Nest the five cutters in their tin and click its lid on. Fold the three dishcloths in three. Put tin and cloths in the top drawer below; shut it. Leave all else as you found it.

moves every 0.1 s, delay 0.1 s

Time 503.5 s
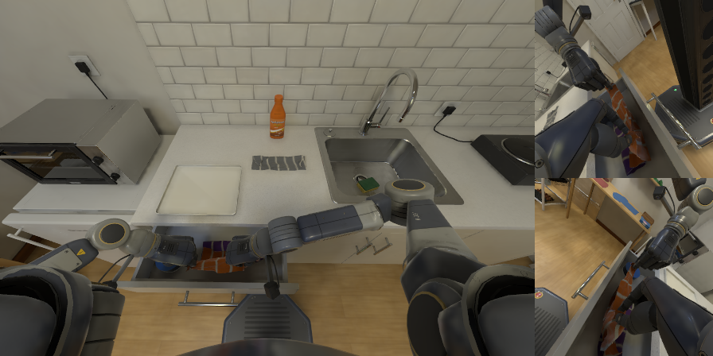C551 R481646286500600501400500501000t515538625i516552626m506545563r490543556l478542551e582590306 L439647286500600501400500500000t515461624i516445625m507455563r490457556l478458551e376569227 E500552

R501503496 Le498496502
R501501498 L500500498
hold
L501499499
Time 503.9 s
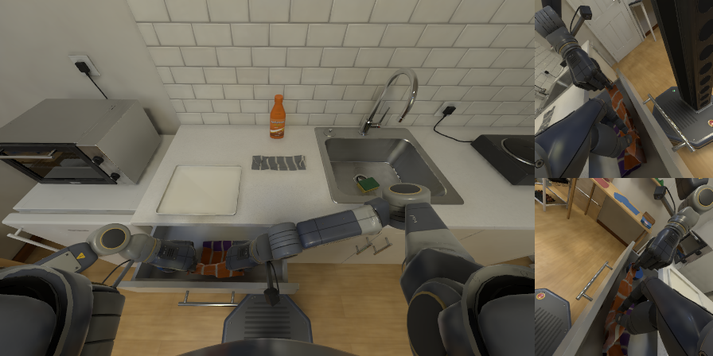C551 R481648283500600500400500501000t515538625i516552626m506545563r490543556l478542551e582591306 L439649283500600500400500500000t515461624i516445625m507455563r490457556l478458551e375567228 E500552

hold
R501501500 L501501499
R501503501 L501503501501500500500
R501506503501500500500 L501506503
R501510506503500500500 L501510506502500500500
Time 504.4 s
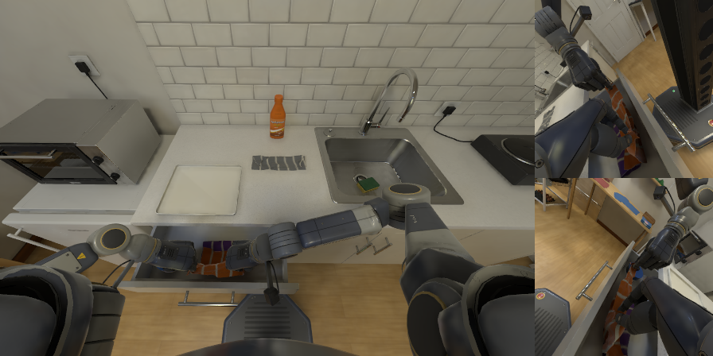C551 R481649283500600500400500500000t515538625i516552626m506545563r490543556l478542551e582591306 L439650284500600500400500500000t515461624i516445625m507455563r490457556l478458551e375568228 E500552

R501513508504500500500 L500512508504500500500
R502513509504500500500 L500512509504500500500
R502512510504500500500 L501512510504500500500
R501511511504500500500 L501512511504500500500
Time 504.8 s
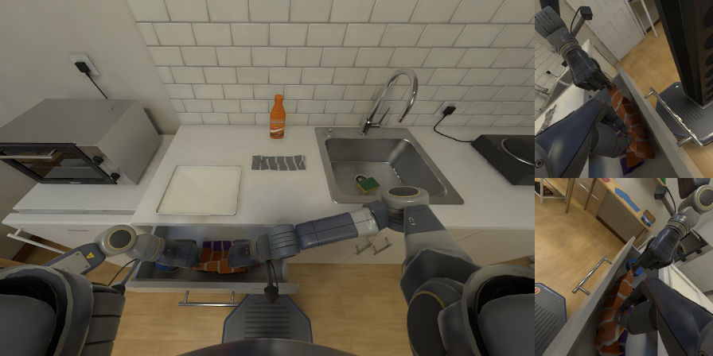C551 R481654287500600505400500500000t515538625i516552626m506545563r490543556l478542551e582593304 L439655287500600504400500500000t515461624i516445625m507455563r490457556l478458551e376572230 E500552

R501512511504500500500 L501512511504500500500
R501512510504500500500 L501511510504500501500
R501512510504500500500 L500511510504500501500
R501511510504500500500 L501511511505500500500
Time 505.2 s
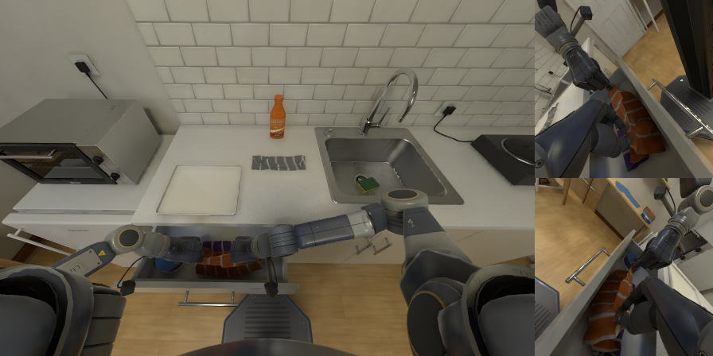C551 R481660293501599511400501501000t515538625i516552626m506545563r490543556l478542551e582595303 L439661293500599510400500500000t515461624i516445625m507455563r490457556l478458551e376576232 E500552

R501511511504500500500 L501512510505500500500
R501512511504500500500 L501512510504500500500
R501511511504500500500 L500510511504500500500
R501508512504500500500 L500507513504500500500e504511504
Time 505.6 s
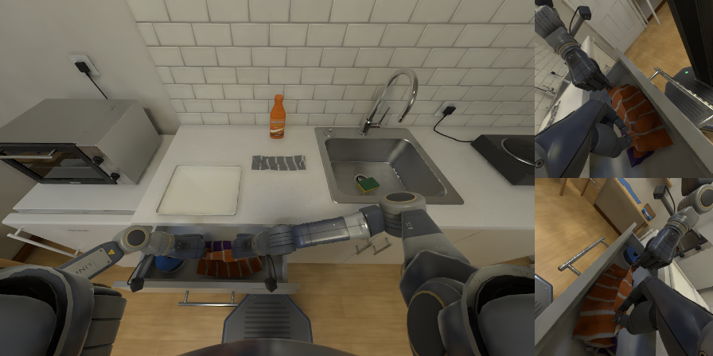C551 R481665298501599517400501500000t515538625i516552626m506545563r490543556l478542551e582596302 L439666298500599517400500500000t515461624i516445625m507455563r490457556l478458551e378581234 E500552

R501505513504500500500 L501505514504500500500e504511505
R501503514504500500500 L501503514504500500500e503508507
R501501514503500500500 L501501513503500501500e501505508
R501500510502500501500 L501499510502500500500
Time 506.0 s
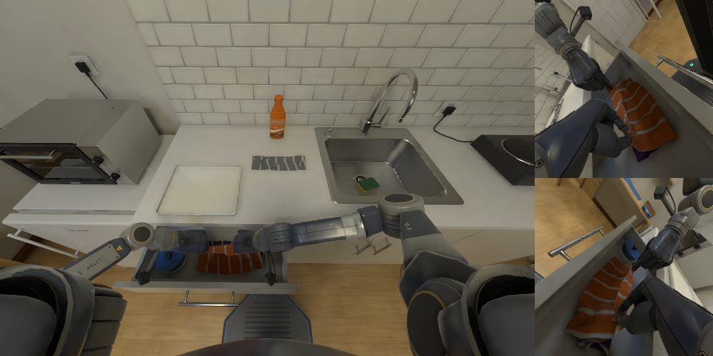C551 R481668304501598522400501501000t515538625i516552626m506545563r490543556l478542551e581597302 L439669304501598522400501501000t515461624i516445625m507455563r490457556l478458551e379586236 E500552

R501499506 L500499506
R502499502501500500500 L501499502501500500500
hold
hold
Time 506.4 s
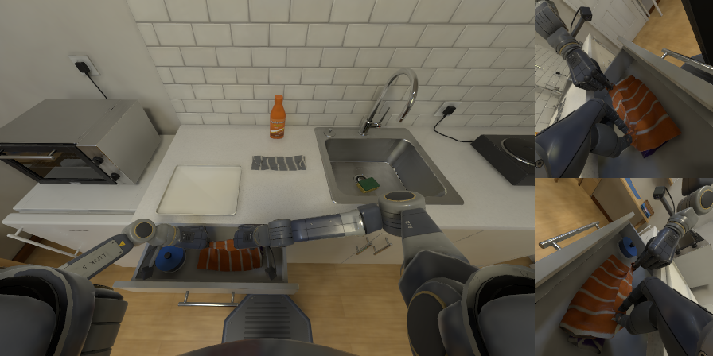C551 R481668308500597524400500500000t515538625i516552626m506545563r490543556l478542551e581596303 L439669308501597524400501501000t515461624i516445625m507455563r490457556l478458551e379587238 E500552

hold
R501502500 L500502499
R501505500 L500505499
R501508498 L501508498
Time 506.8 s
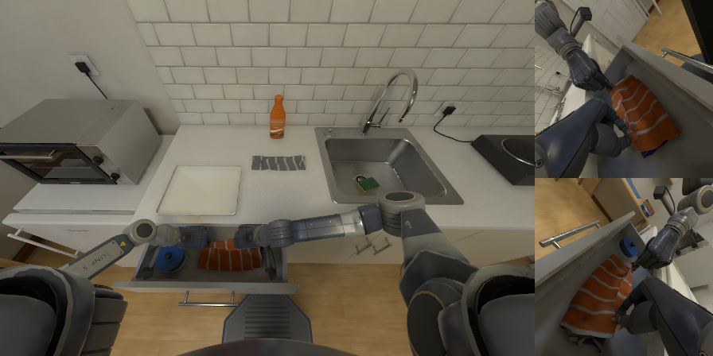C551 R481669308500597525400500501000t515538625i516552626m506545563r490543556l478542551e581596303 L439670308501597525400501501000t515461624i516445625m507455563r490457556l478458551e380587238 E500552

R501510496499500500500 L501510496499500501500
R501509493498500500500 L500509493498500501500
R500507490497500500500 L500507491497500500500
R501506488497500500500 L500506488497500500500
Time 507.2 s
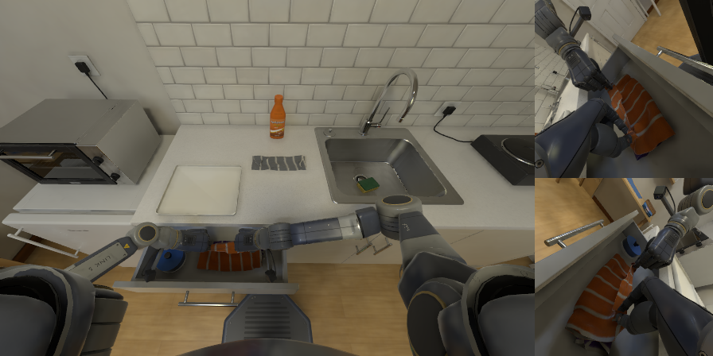C551 R481673307501597523400500500000t515538625i516552626m506545563r490543556l478542551e581598302 L439674307500597523400500501000t515461624i516445625m507455563r490457556l478458551e380589238 E500552

R501506487497500500500 L501505487497500500500
R501505486496500500500 L501505487496500500500
R501505486496500500500 L500505486495500500500
R500504487496500500500 L500504487495500500500
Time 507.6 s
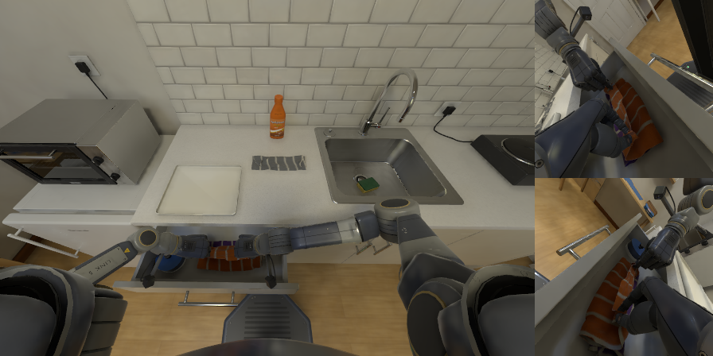C551 R481676301501599517400501500000t515538625i516552626m506545563r490543556l478542551e580600301 L440677301501599517400501501000t515461624i516445625m507455563r490457556l478458551e380589238 E500552

R501504488495500500500 L500503488496500501500
R501503490496500500500e498497504 L500503490497500501500
R501501493498500500500 L501502493497500500500
L501500496
